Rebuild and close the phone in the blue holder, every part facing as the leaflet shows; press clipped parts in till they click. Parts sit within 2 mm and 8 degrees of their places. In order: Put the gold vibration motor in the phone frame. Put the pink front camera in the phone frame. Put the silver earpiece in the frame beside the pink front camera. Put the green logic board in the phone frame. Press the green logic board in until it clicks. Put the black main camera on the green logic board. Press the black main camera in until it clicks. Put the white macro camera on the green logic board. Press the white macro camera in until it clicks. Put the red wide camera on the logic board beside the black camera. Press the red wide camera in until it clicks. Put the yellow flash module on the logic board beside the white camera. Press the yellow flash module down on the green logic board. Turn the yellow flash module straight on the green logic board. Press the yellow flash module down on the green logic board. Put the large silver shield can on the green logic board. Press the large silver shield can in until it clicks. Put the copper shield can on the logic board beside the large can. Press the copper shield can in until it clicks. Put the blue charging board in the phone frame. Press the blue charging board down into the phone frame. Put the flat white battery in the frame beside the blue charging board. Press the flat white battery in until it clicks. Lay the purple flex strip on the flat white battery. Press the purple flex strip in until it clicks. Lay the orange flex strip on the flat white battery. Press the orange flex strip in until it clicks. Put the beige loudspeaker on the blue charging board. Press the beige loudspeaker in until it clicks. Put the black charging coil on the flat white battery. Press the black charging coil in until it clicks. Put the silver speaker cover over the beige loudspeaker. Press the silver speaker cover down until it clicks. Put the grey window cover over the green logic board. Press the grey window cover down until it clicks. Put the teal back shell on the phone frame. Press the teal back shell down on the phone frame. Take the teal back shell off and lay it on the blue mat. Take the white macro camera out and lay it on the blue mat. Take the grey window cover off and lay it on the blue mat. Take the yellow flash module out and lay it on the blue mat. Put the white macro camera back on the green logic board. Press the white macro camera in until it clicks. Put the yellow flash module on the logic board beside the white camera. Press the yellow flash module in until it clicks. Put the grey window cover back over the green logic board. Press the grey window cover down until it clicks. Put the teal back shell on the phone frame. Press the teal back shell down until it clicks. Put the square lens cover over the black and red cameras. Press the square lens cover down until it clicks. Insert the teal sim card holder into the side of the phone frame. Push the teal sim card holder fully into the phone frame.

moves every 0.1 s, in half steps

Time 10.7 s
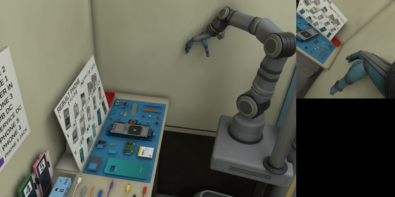C534 R561657572500600500405500531081t513490603i518589604m503590605e617609495

R497500501
R492500493
R482500479497500501500
R466502457493500502500
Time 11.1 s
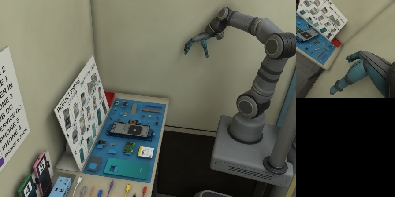C534 R559657570499600500405500531081t513490603i518589604m503590605e617610494

R449504437491500501500
R436508420489500503500
R429512414489500503500
R434516417489500503500
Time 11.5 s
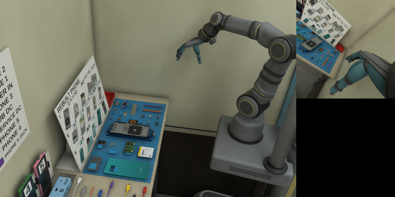C534 R548658555498600493405500531081t513490603i518589604m503590605e620610491

R443522429489500503500
R458526448
R473526468
R486520485497500501500
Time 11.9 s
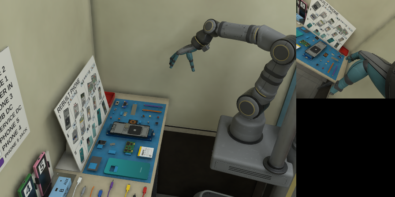C534 R541663546497599489405501531081t513490603i518589604m503590605e621611489

hold
hold
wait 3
R497500503
hold
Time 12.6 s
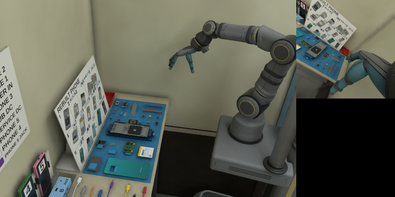C534 R540664546497599489405501531081t513490603i518589604m503590605e621611489

hold
hold
hold
B503504505
B512514516
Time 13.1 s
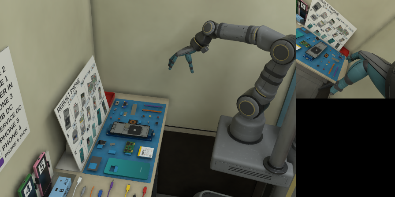C534 R539663545497599488405500530081t513490603i518589604m503590605e620611489

B522527530
B528537540
B530539544
B527534539
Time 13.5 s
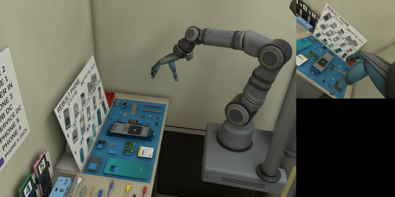C534 R521664527498599488402501521081t513490603i518589604m503590605e607611479

B518523526
B508510511
hold
hold
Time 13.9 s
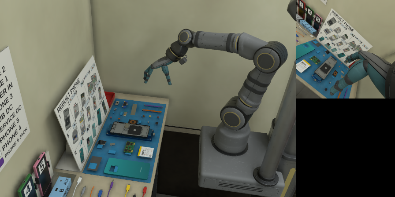C534 R514664518499599488401501516081t513490603i518589604m503590605e601611474

hold
hold
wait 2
R499502502
R497512501e500512500
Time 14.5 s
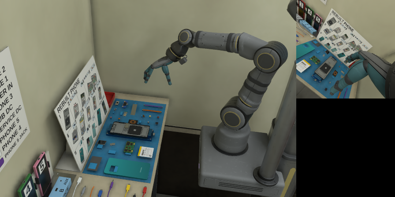C534 R514664518499599488401501516081t513490603i518589604m503590605e602611475

R497528501e500528500
R498546499e500544500
R500558500e500550500
R499562502e500550500
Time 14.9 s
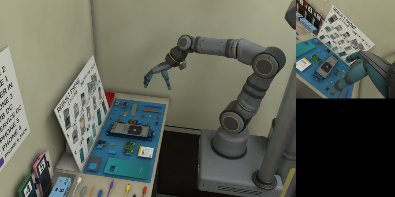C534 R514671518499599488401501516081t513490603i518589604m503590605e602617475

R499554502e500550500
R497550501e500550500
R497548501e500550500
R497546501e500550500
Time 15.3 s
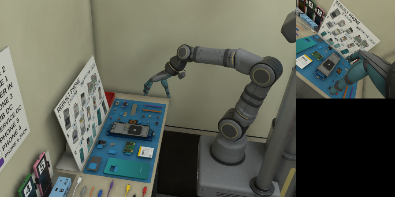C534 R513681518499599488401501516081t513490603i518589604m503590605e601626475

R499536502e501550498
hold
hold
hold
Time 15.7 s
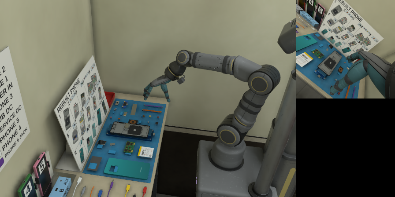C534 R514685518499599488401501516081t513490603i518589604m503590605e602632474

hold
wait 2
Rm500499500
Ri498500500m500484499
Ri496500500m500463488
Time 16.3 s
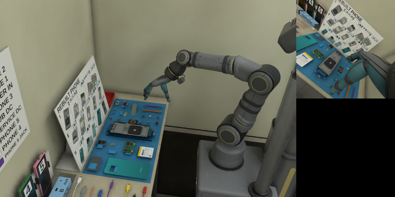C534 R514685518499599488401501516081t513490603i517589604m503586605e602632474

Ri496500500m501452468
Ri497500500m502463463
Rm502483472
hold
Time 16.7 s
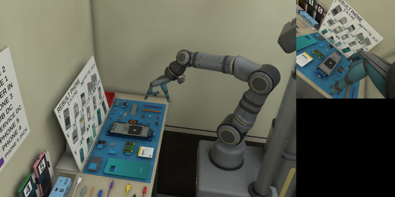C534 R514685518499599488401501516061t513490603i513589604m505538570e602632474

Rm500498494
Rm500500496
R495500503t500506501i500495501
R487500506t500509500i499490498m500500498
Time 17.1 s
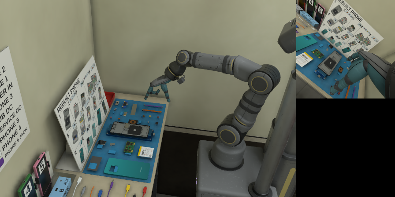C534 R513685518499599488401501516060t513490604i513588604m505537563e601632475

R475502513t500512495i500488494
R462504519500502500500t500513488i500487487
R452508524t500511487i500489488
R444510530500504500500t500511491i500490493
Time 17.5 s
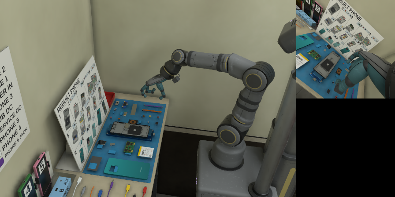C534 R508686521499599488401501517034t513507595i513570594m505536562e596631478

R439514533t501511496i501490498
R434516533t501510498i502489500
R434520533500502500500t501511499i501489500
R437524532t501509500i501495500
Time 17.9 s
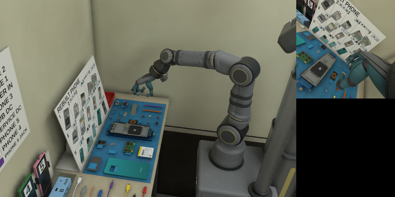C534 R497688527499599488402502518016t514519591i514558592m505536562e586630485

R439528533500504500500i500496500
R439532531t500502500i500499500
R442538529t499499498i501491497m500500499
R444542528501502503500t500497500i500499500m500501500
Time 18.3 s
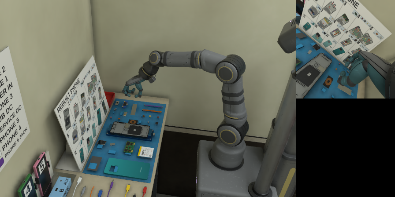C534 R486694532500599487402502520008t514524591i515553591m505536562e575632492

R449546527t500501499i500498499
R452550524501504503500t501502500i500503501m500500501
R457556522
R462560519500502500500i500502501
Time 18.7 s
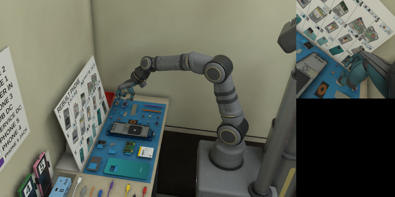C534 R477703537499599488402501521007t515525590i515553591m505537563e566636497

R467564517500502500500
R474566515
R480566510
R487560508
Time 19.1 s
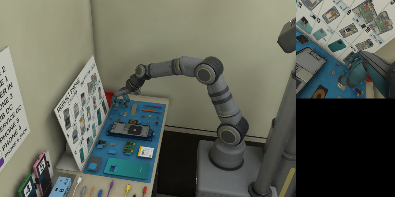C534 R472713539499599488403502522008t515525590i515554592m505536563e559640502

R490552505
R494544504
R497534501
R499526502
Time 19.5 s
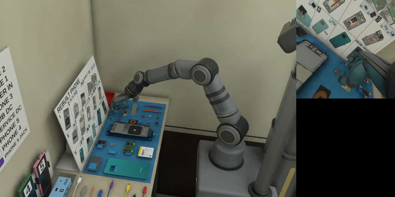C534 R470723540499599488403501522008t515525590i515554592m505536563e557643505

R500516500
hold
R500504500
R500502500
